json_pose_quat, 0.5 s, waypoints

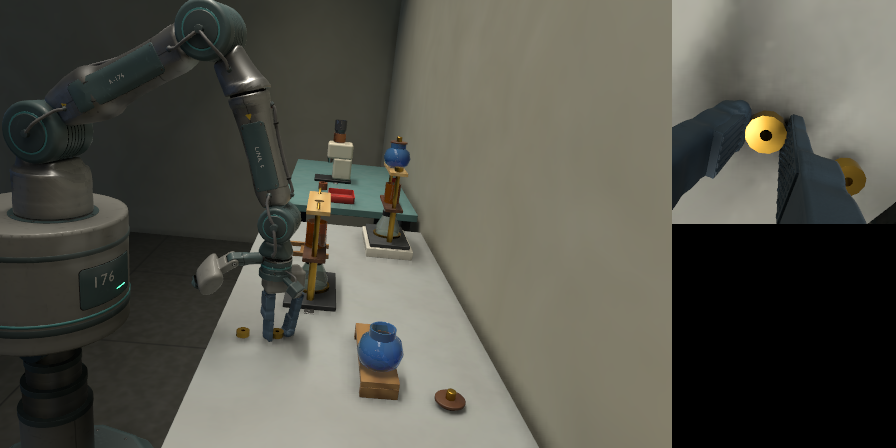R 524 63 12, -1 -1 -100, -76 -65 1, 26. Base. Camera 886 -836 557, -25 92 -29, 95 29 10
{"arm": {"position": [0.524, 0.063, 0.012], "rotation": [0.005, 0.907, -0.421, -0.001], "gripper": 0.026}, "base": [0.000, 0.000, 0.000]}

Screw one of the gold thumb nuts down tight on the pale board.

{"arm": {"position": [0.524, 0.065, 0.073], "rotation": [0.004, 0.926, -0.377, -0.003], "gripper": 0.016}}
